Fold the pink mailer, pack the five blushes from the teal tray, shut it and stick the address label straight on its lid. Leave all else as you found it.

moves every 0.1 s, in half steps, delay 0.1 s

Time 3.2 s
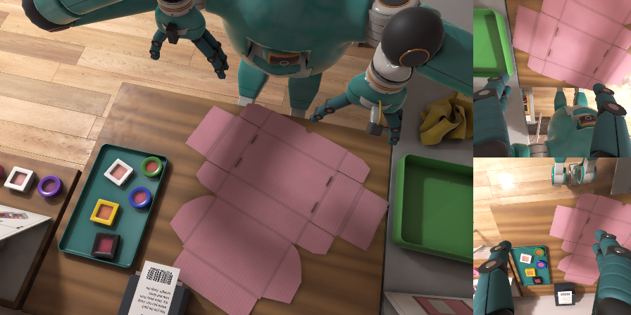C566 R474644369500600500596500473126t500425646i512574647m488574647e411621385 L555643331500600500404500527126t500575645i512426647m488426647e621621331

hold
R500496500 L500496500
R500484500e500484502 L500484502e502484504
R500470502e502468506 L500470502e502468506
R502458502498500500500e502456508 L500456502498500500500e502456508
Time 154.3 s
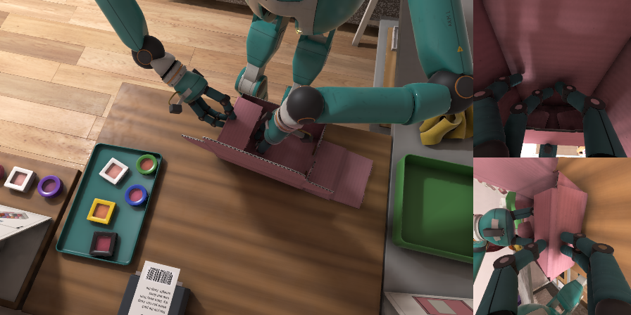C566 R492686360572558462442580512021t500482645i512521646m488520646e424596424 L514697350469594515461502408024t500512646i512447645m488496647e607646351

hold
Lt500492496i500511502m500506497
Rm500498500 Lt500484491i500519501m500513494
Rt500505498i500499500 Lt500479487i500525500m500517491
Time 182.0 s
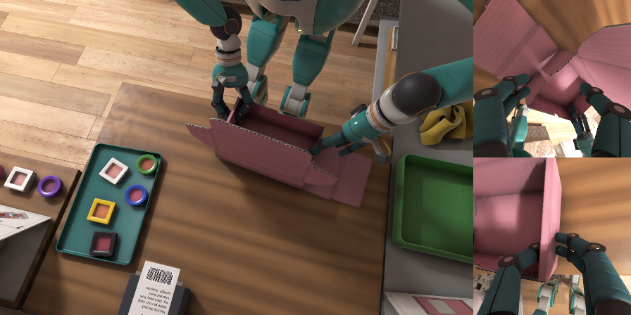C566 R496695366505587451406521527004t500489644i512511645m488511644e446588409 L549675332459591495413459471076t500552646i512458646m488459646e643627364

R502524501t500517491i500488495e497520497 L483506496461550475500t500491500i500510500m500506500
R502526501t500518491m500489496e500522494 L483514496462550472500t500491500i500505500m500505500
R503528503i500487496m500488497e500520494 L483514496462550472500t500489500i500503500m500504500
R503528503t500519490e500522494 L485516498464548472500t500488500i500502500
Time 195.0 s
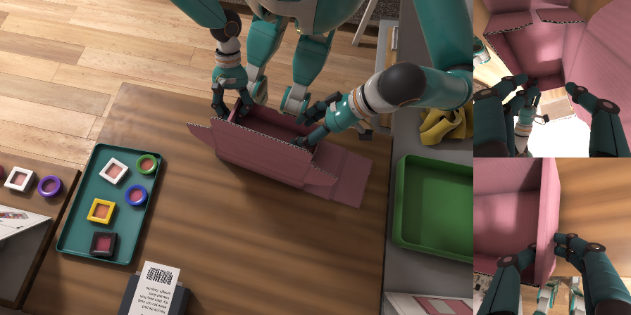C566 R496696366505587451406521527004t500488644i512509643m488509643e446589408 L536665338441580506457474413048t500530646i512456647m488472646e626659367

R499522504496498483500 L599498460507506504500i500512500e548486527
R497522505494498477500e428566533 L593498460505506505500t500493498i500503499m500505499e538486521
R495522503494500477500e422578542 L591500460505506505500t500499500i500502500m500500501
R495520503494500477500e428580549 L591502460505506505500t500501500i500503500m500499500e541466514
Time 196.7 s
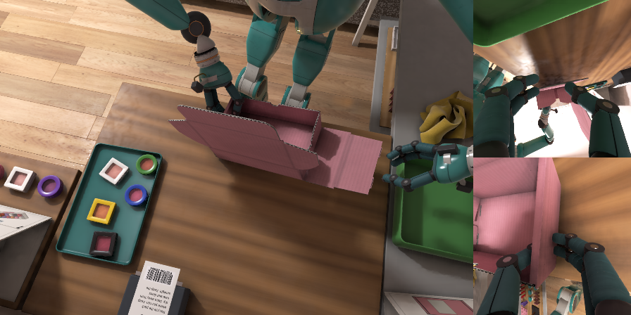C566 R494697367532573440418554522004t500487645i512507643m488508643e418614429 L583675320433572520451477416040t500529645i512472647m488472646e647649378

L476570510
L457548517
R504516499502500501500 L447528520
R506516499506500509500e513506484 L460510514
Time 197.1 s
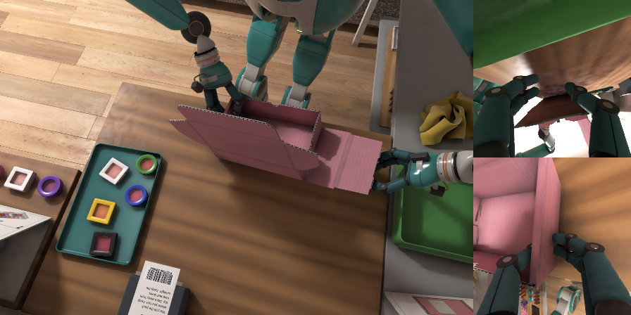C566 R494697367532573440418553522004t500487645i512507643m488508643e418614429 L576688323433571520451478416040t500529645i512472647m488472646e644656380

R508514498508500516500e522500474 L482498509500502502500
R510514498511500520500e531490461 L491492504499502502500
R510516498512500522500e538482455 L492490502
R510516499512500522500e544478454 L492490502499502502500
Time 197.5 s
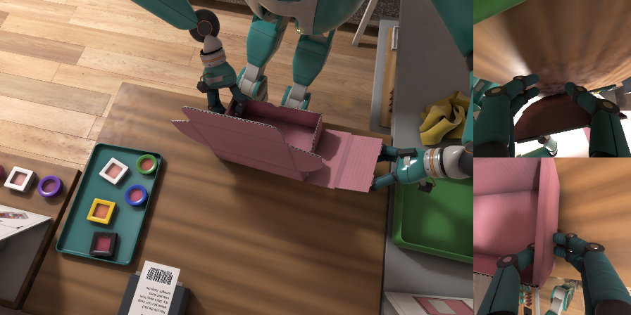C566 R495697366523580444413542524004t500487644i512508643m488508644e422612424 L571687325433571520451477416040t500529645i512472647m488472646e643658381

R510516499512500522500 L490490502
R510518499512500524500 L491494504t500501500e494506500
R510518499512498522500 L491490504496504501500t500501501
R508518500510498514500 L484484504481516505500
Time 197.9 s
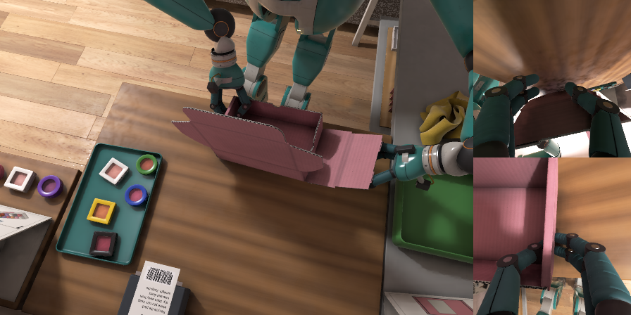C566 R495697366508586449407525527003t500489643i512510644m488508644e431606416 L569685326432570520450475417040t500529645i512472647m488472646e643658381

L479480505464528505500
L476478504457534503500
L476480504455536501500
L478484503456536499500
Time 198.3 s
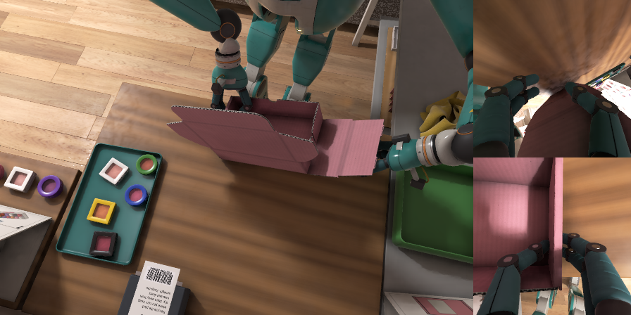C566 R496697366505587451406521527003t500490643i512512645m488509645e434603413 L565681327434573515436455438041t500530646i512472647m488472646e643658381

L480486503455534495500t500500499
L480488501455534493500
L478488503455534493500e498498492
L476486504456534490500e496496491
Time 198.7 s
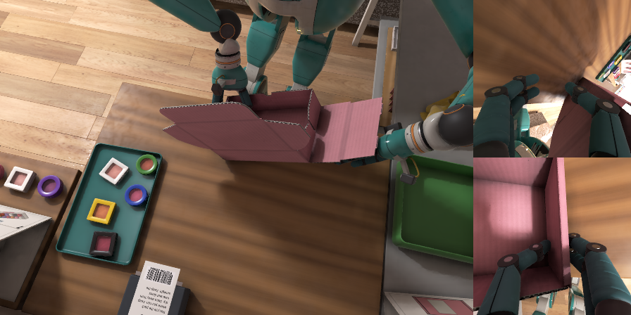C566 R496697366505587451406521527003t500491642i512513646m488510645e434603413 L561678328439579505422442474041t500529645i512472647m488472646e643656379

L475488506458534488500
L474486504457536486500
L475490506460532487500
Rt500515493i500481492m500486493 L484494504475520492500
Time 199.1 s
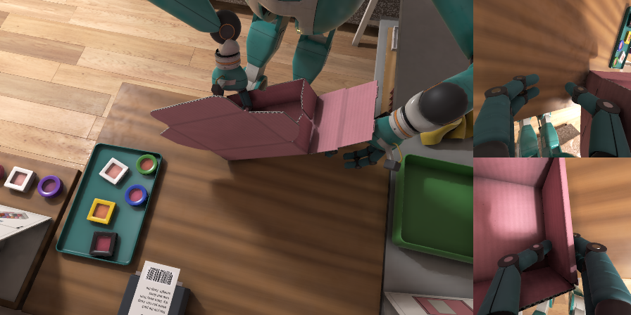C566 R496698366506587451406521527003t500492642i512514647m488511646e434604413 L556675329447584493416448513040t500529645i512472647m488472646e642654377

L494498501
hold
L500500500500500500500
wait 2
R503506503t500511495i500485493m500489495 L511508495518484506500t500500501
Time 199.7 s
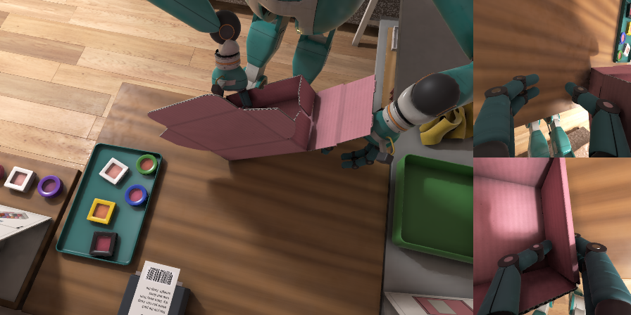C566 R496698366506587451406522527003t500492641i512514647m488511646e434604413 L554674330448585490416451522040t500529645i512472647m488472646e642653375

R501500504t500504498i500495498m500496498 L523514492536470512500
R502496500504504507500t500499500i500501500m500501500 L529514493543466514500
R501490498505506513500t500498500i500502500m500502500 L527514493545466513500
R502488493506506515500t500497500i500503500m500502500 L526514496544466512500t500500499
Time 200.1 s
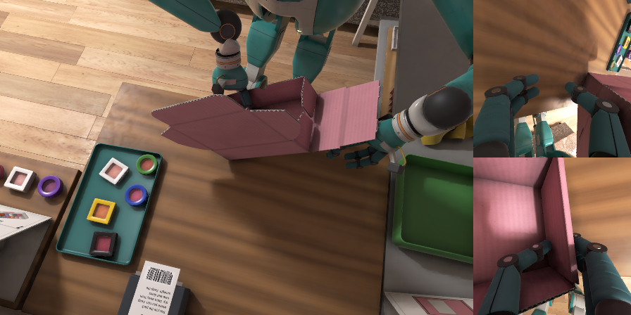C566 R496697366504588453406520529006t500491642i512515647m488513646e435603412 L558676329443582498418443497041t500529646i512472647m488472646e643655378

R504488493508508515500t500496500i500504499m500503499 L522516498546466509500
R504488493508508515500t500484502i500512499m500514500 L520514499545466507500
R505490495508508515500t500475503i500519499m500522500 L520516497545466505500
R503492495510508516500t500470503i500524500m500526501e544480479 L522518498546466501500e497512505
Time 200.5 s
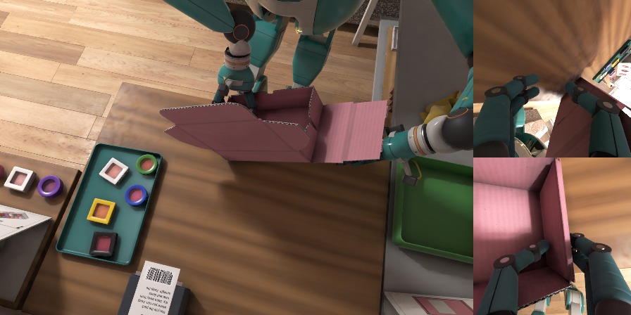C566 R496694365492590457406508534018t500484642i512521647m488518646e443598408 L563679328436576510428445458040t500529645i512472647m488472646e643657380

R505490495510508516500t500470502i500526500m500527500e545480480 L526522498545466499500
R504490493508508515500t500476501i500523500m500524500e541486483 L528526495545466497500
R504488493507508513500t500485500 L527528493542468494500
R501496498506506509500 L516522498526480496500
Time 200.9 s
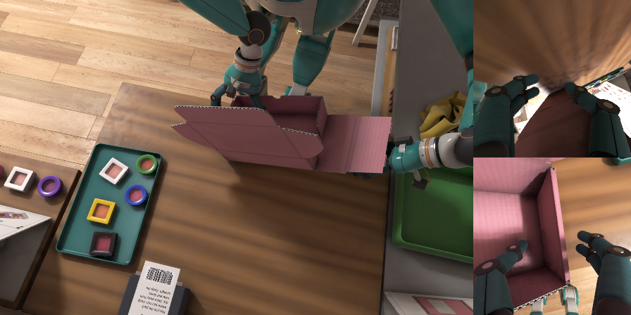C566 R497692363479591464408495540085t500448646i512551647m488550647e452595404 L568683327432571518443465426041t500529645i512472647m488472646e643659381

L506506499508492498500
hold
hold
hold
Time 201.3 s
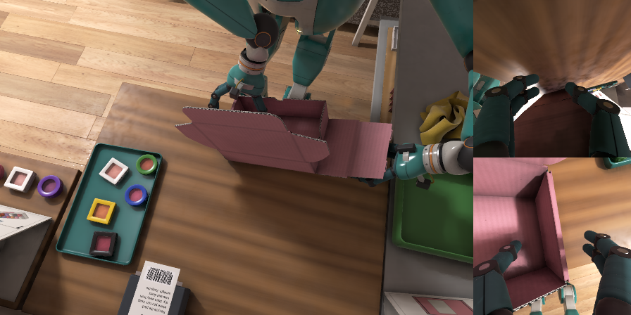C566 R497691363475591467410490542099t500442646i512558647m488558647e455594403 L570685327432570520450475417041t500529645i512472647m488472646e643659382

hold
hold
hold
L499500502
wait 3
R514502488502496501500 L505500503
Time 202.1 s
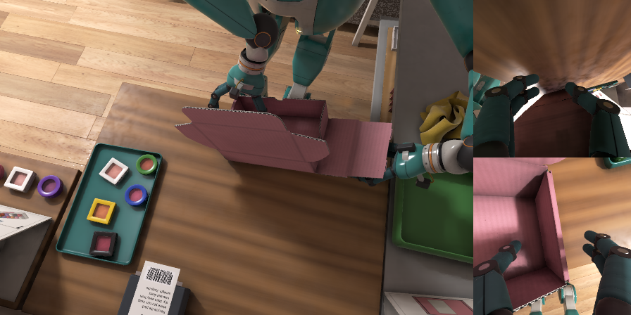C566 R497691363475591467410491542099t500441646i512558647m488558647e455594403 L570685327432570520450475417041t500529645i512472647m488472646e643659382

R526502479506492500500 L510498506500498500500
R528510481 L512498505
R519516487504498499500 L512498505500498500500
R513522493502498500500 L512498505500496500500
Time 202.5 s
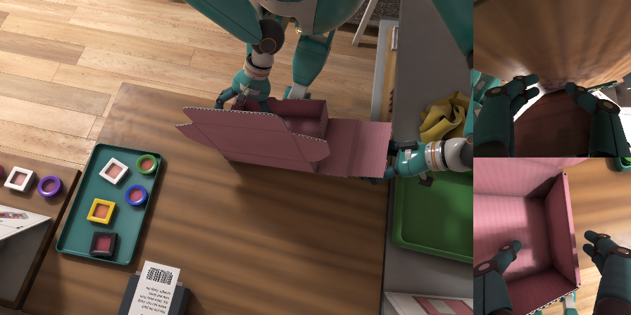C566 R501692360476592468408489539099t500442646i512558647m488558647e458596401 L572685328432570519451475417041t500529645i512472647m488472646e645658383

R507524496t500498499 L512496505
R506528499t500496499 L512496505500498500500
R506530499 L512496505500498500500t500500501
R504528499t500495500 L509498504500498500500
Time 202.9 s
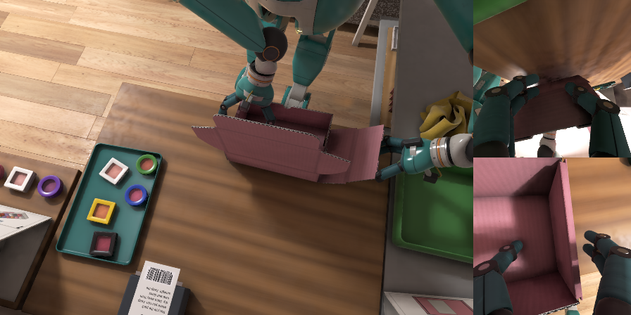C566 R503696359476592469408489538097t500443645i512558647m488558647e460600400 L574684329431570518453475416041t500529645i512472647m488472646e647658385

R500524500t500496500 L509498504500498500500
R499526502 L507500502
Rt500494500
Rt500493500
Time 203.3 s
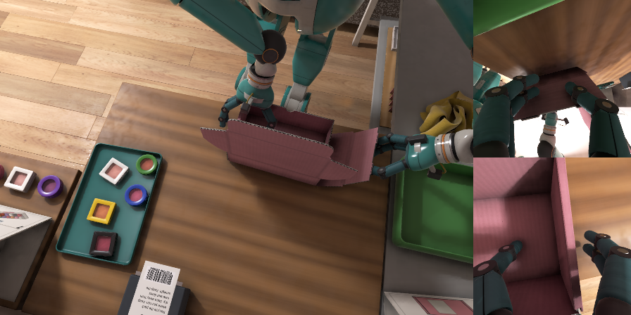C566 R503698359479592467408492538097t500444645i512558647m488558647e460601400 L576684330431570517454475415041t500529646i512472647m488472646e648658387

L500500498
Rt500492500 Lt500499499
Rt500491500
hold
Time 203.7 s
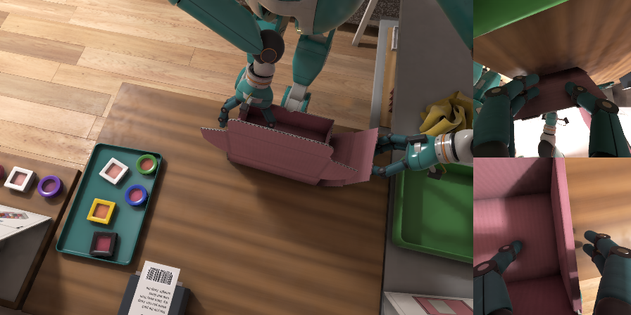C566 R503698359480592467408493538097t500443645i512558647m488558647e459601400 L576684331431570517454475415040t500529645i512472647m488472646e648658387

Rt500491500
R500522500t500490500 L501500496
L500500494
Lt500501500
Rt500489499
Rt500489498
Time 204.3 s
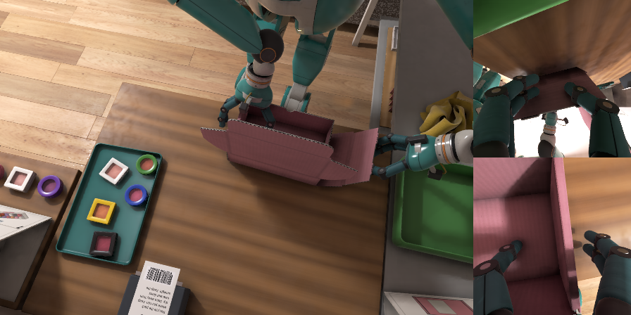C566 R503698359480592467408494538098t500443646i512558647m488558647e458601400 L576684330431570517454475415040t500529645i512472647m488472646e648658387

hold
Rt500488498 L496496501490506501500
L488486509472518503500t500501501
L483482513457528503500
Rt500495499 L480482511454532499500
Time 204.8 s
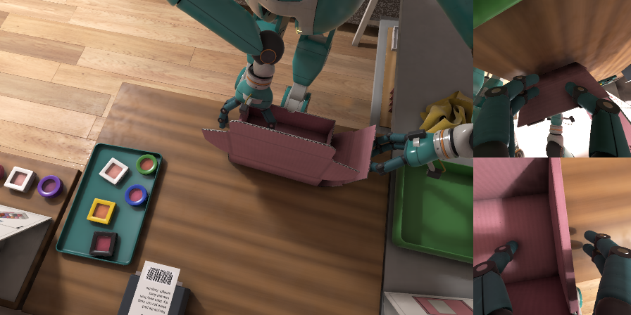C566 R503699358480592467408493538106t500435645i512558647m488558647e459602400 L575682331431572513447463423041t500529646i512472647m488472646e649658388

Rt500499500 L481484507455534495500
Rt500502501 L480486503457534492500
Rt500504502 L480486501457534492500e497498495
Rt500506502 L480488501456534490500
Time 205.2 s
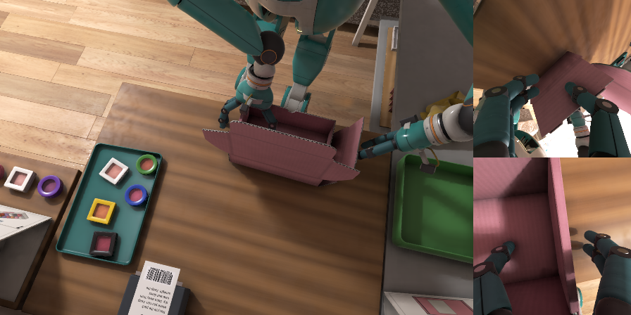C566 R503699358480592467408493538109t500432644i512558647m488558647e459602400 L570679333437577504430445454040t500529646i512472647m488472646e650657389

Rt500508502 L478488502458534488500
Rt500509502 L474488502459534486500t500501499
Rt500510502 L472486503459532484500
Rt500511502 L472488505459532484500
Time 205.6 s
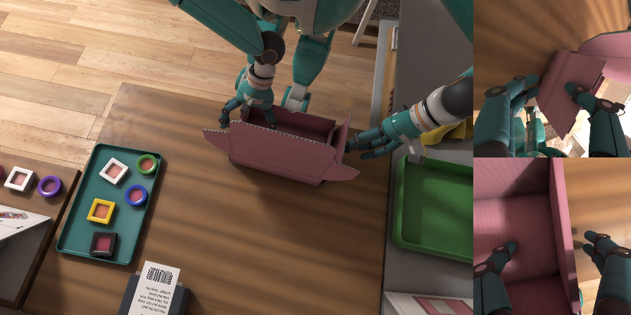C566 R504699358480592467408494538107t500434644i512558647m488558647e459602400 L566676333444583493418444492040t500529645i512472647m488472646e650655386

Rt500512502 L469490508460534481500
Rt500513503 L460492514460532479500
Rt500513503 L453500520461528477500t500501501
Rt500514503 L448510523465524476500e469498458
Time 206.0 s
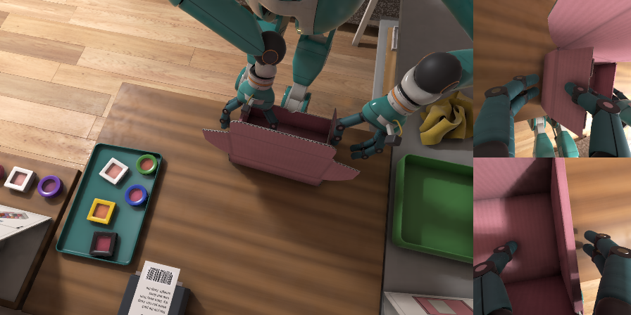C566 R504699358480592467408494538105t500436644i512558647m488558647e459602400 L559674335454586479413460527039t500528645i512472647m488472646e649650381

Rt500515502 L458512521475516482500e468504465
Rt500515502 L476508512489506490500t500504501e481504482
Rt500516502 Lt500505501
Rt500517502
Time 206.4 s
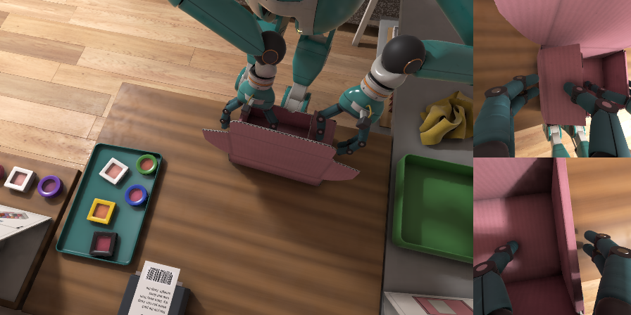C566 R505699358480592467408494538103t500438645i512558647m488558647e459602400 L552675339462587469412475540039t500527645i512472647m488472646e643650374

Lt500504501
Rt500514502 L500504498500500500500
hold
Rt500511502
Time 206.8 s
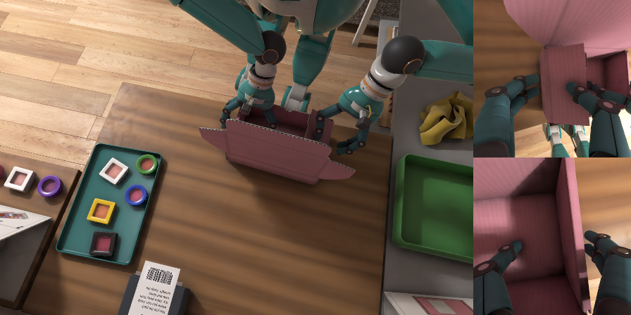C566 R505699358480592467408494538097t500443645i512558647m488558647e459602400 L552676339461587470412475540042t500531646i512472647m488472646e643650374

hold
Rt500508502 Lt500500501
Rt500507501
Rt500505501
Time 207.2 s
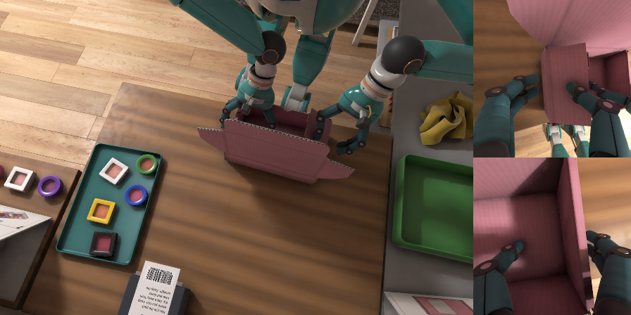C566 R504699358480592467408493538095t500446646i512558647m488558647e459602400 L552676339461587470412475540042t500531646i512472647m488472646e643650375

Rt500504501 L498504499t500500499
Rt500503501 L491516504498498499500
Rt500502501 L485530512493496496500t500500499
L485540516490496492500
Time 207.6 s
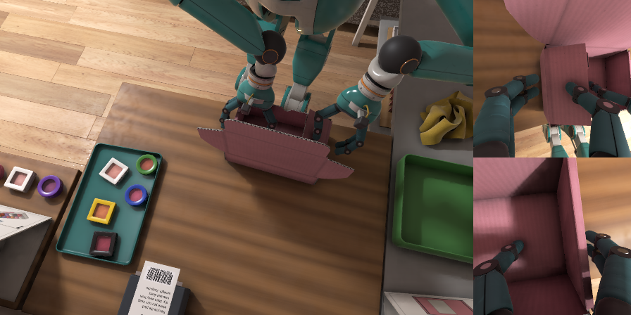C566 R504699358480592467408493538095t500445646i512558647m488558647e459602400 L551678339462587468411476540041t500530645i512472647m488472646e643651375

Rt500501501 L489544515491494488500
Rt500501500 L493542514491488480500t500500501
Rt500500501 L495534512489484472500
Rt500499500 L497522505492488477500
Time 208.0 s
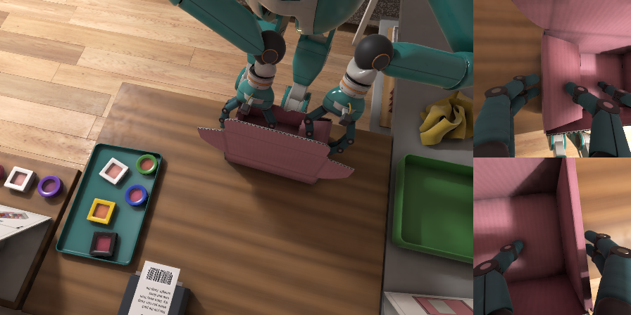C566 R504699358480592467408493538096t500444646i512558647m488558647e459602400 L549686343474588459407489535041t500530645i512472647m488472646e638656373

hold
Rt500499500 L501504498
hold
Rt500499500
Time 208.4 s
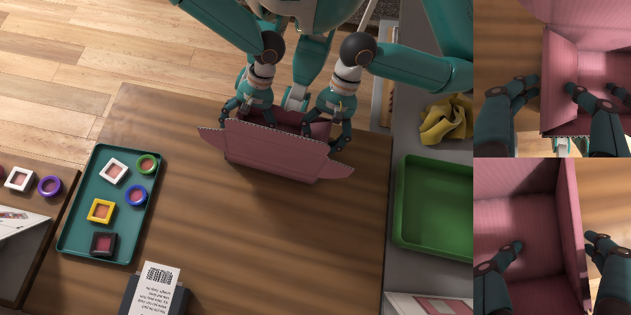C566 R504699358479592467408493538097t500443645i512558647m488558647e459602400 L549687343482588456405497532041t500530646i512472647m488472646e632658370

Rt500498501 Lt500499500
Li500503500m500503500
Rt500498501 Li500512500m500511500
Rt500498500 Lm500512500
Rt500497500 Li500512500m500512500
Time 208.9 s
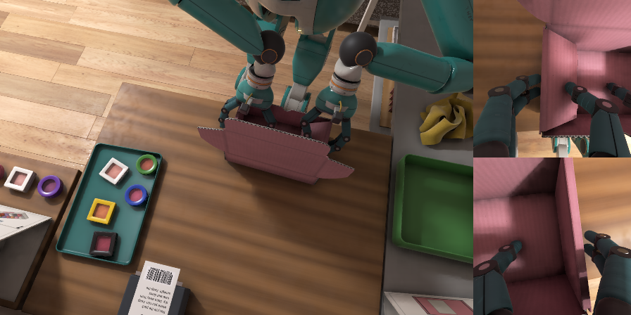C566 R504699358479592467408493538098t500443646i512558647m488558647e459602400 L549687343482588456405497531035t500529646i512477647m488477647e632658370

Lt500491498i500502499m500502499
Lt500489497i500502498m500501498
Rt500496500 Lt500489497m500502498
Lt500489497i500508497m500508497
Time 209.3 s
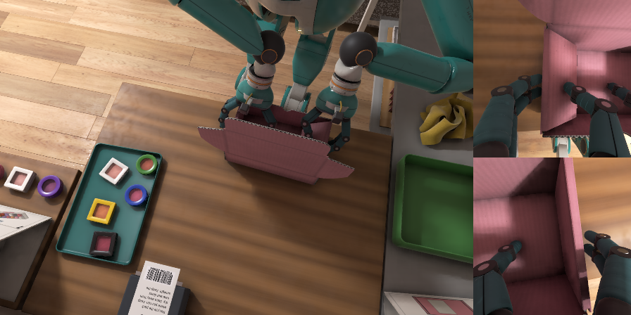C566 R503699358479592467408493538098t500442645i512558647m488558647e459602400 L549687343483588456405497531031t500526645i512478647m488478647e632658370

Li500510497m500510497
L501502498t500491498i500511497m500510497
Rt500496501 L503502497500500498500m500510497
L503504497t500492498i500510497m500510497
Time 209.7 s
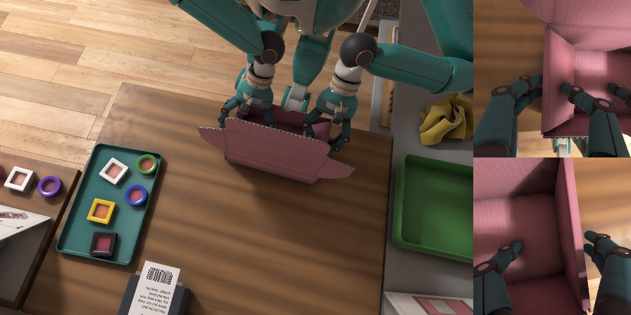C566 R503699358479592467408493538098t500442645i512558647m488558647e459602400 L550688343483588456405497531025t500522644i512480646m488480646e632658370

Rt500495500 L505504497500498498500t500490497i500510497m500510497
Rt500495500 L505504497500498498500t500489497i500511497m500510497
L505504497t500489497m500510497
L505504497500500498500t500488496i500511497m500510497
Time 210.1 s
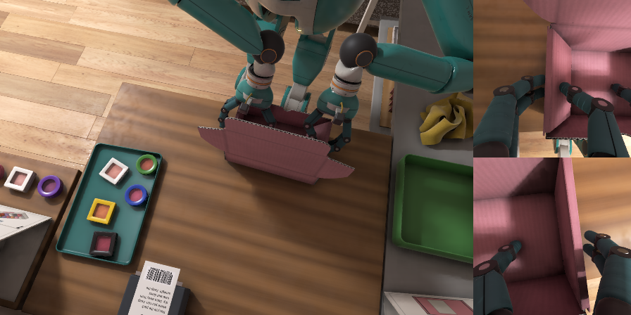C566 R503699358480592467408493538099t500442646i512558647m488558647e459601400 L551688343484588455405499531019t500519644i512484645m488484645e632658370

L505504497500498498500t500488496i500511496m500511497e502490491
Rt500495500 Lt500487495i500511496e501488489
L501502498501500498500t500487495i500511496m500510497
Lt500486495i500511497m500510497
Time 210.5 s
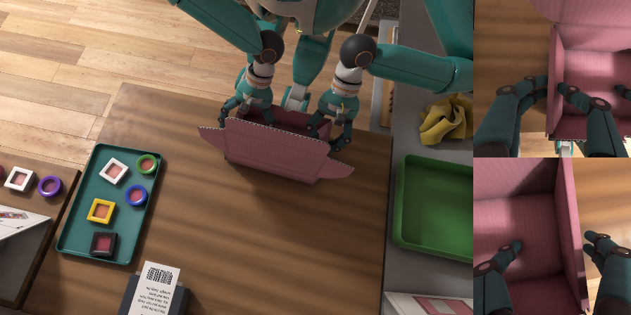C566 R503699358480592467408493538099t500442646i512558647m488558647e459602400 L552688342486588455405500530011t500516644i512488644m488488645e633656369

Rt500494499 Li500512496m500511496
Li500511496m500510496
Li500512496m500511496
Lt500484493i500513495m500513495
Lt500482492i500515494m500514494
Lt500481492i500516494m500515494
Li500516493
hold
L501502498
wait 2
Lt500484492i500515494m500514494
L501502498t500482491i500516493m500515493
Lt500483492i500515494m500514494
Lt500488495i500511496m500510496
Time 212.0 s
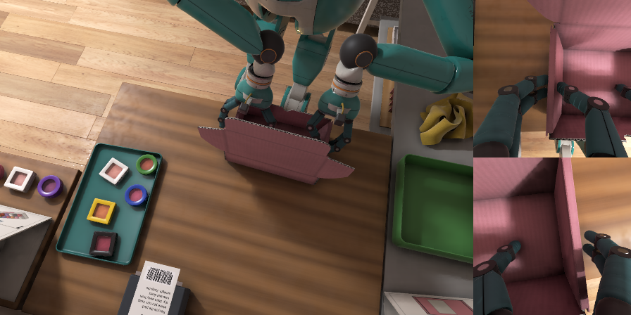C566 R503698358480592467408493538100t500441645i512558647m488558647e459602400 L552688342486588455405500530010t500515645i512488646m488489645e633656369

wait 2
Rt500494500 L498502500500502502500t500493497i500506498m500506498
L494502501501502506500t500499500i500501500m500501500
L493506504502502508500t500501500i500499500m500499500
Rt500494500 L491510506504504507500t500503500i500498500m500498500
L493516506505504505500t500504500i500498499m500498499
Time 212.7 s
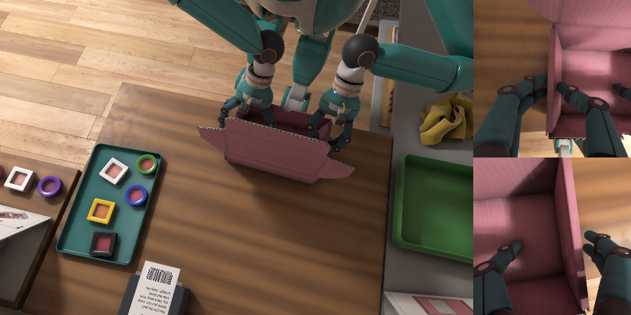C566 R503698358480592467408493538099t500441646i512558647m488558647e459602400 L551688343483588456405497531013t500516645i512486646m488486646e634656370

L497522505505504505500
L501524504504504507500
L501522504504504507500
Li500503499m500503499
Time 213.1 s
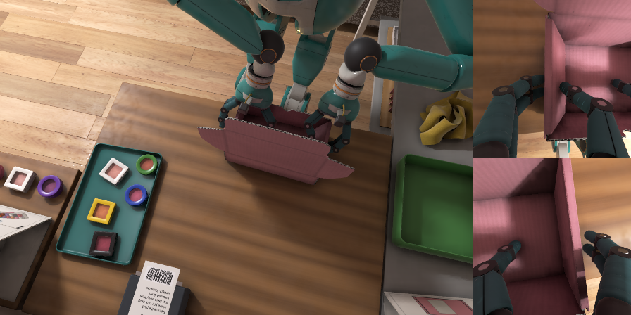C566 R503698358480592467408493538099t500441646i512558647m488558647e459602400 L551691344478588459406493533022t500520645i512481646m488481646e637656373

Lt500499499m500504499
Li500504499
Lm500505499
Lt500499500i500502500m500502500
Rt500493500 Lt500492497i500506498m500506498
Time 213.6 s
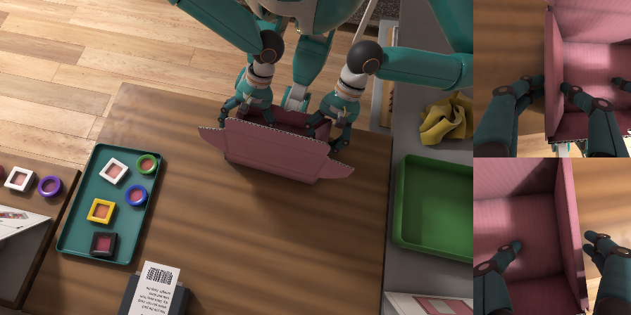C566 R503698358480592467408493538099t500441646i512558647m488558647e459602400 L551693344477588460406491534023t500521645i512481646m488482646e638656374

Lt500484494i500512496m500512496
Lt500479491i500517494m500517494
L498504499t500483493i500517494
Rt500493499 Li500518494m500517494
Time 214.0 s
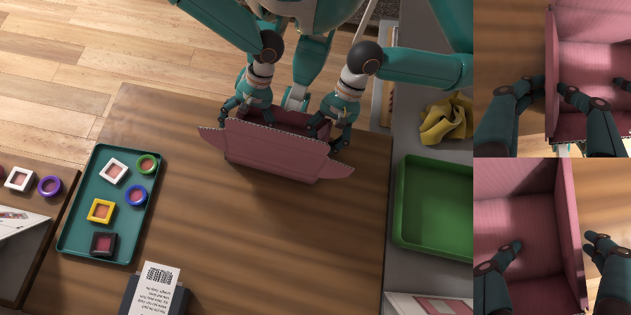C566 R503698358480592467408493538099t500441646i512558647m488558647e458601400 L551693344477588460406491534014t500514643i512483645m488483645e638656374

L500504500
L501504498
L501504498
L501504498
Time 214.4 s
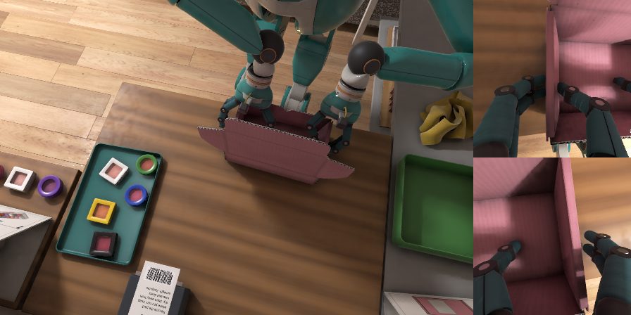C566 R503698358480592467408493538100t500441646i512558647m488558647e458601400 L552693344477588460406491534013t500515643i512484646m488485645e639656374

L503504497
Rt500494499 L505504497
hold
hold
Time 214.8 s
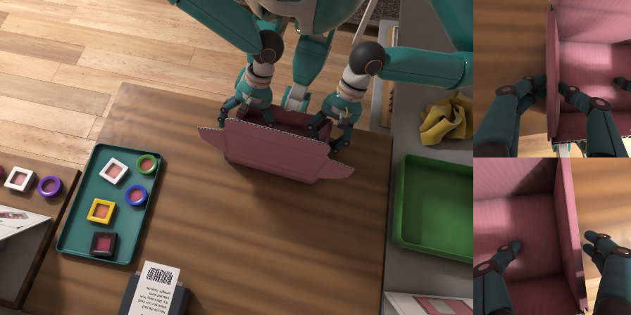C566 R503698358480592467408493538100t500440645i512558647m488558647e458602400 L552693344476588460407490534013t500516643i512486645m488486645e639656374

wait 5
Rt500495500
hold
hold
L505504497503500503500
L505504497504500507500
L505502497505500511500
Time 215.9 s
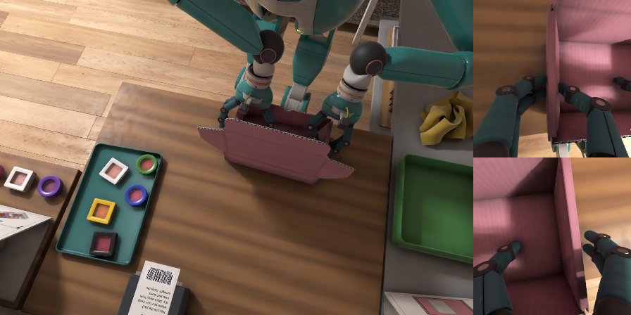C566 R503698358480592467408493538100t500441645i512558647m488558647e459602400 L552693344475588460407489534013t500516643i512486645m488486645e640655375

L507502496503500512500
L505502497503500512500
L503502497505500511500t500482492i500512494m500512494
Rt500496500 L503500497505500511500t500485494i500510496m500510496
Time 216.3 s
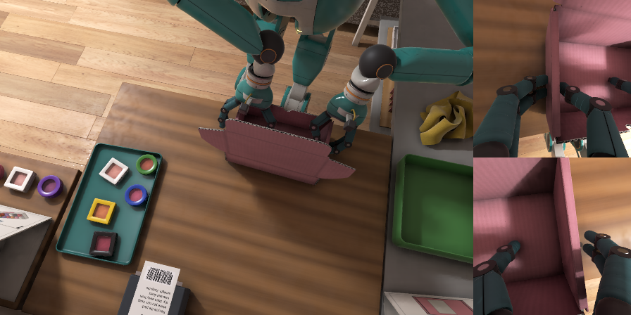C566 R503698358480592467408493538101t500440645i512558647m488558647e459602400 L553693344468587462408481534012t500516644i512487645m488487645e645654379

L503500497503500512500t500483493i500511495m500511495
L503500497503500514500t500482492m500512495
L503500497505500511500t500480492i500513495m500514495
Rt500497500 L503500497502500508500t500480491
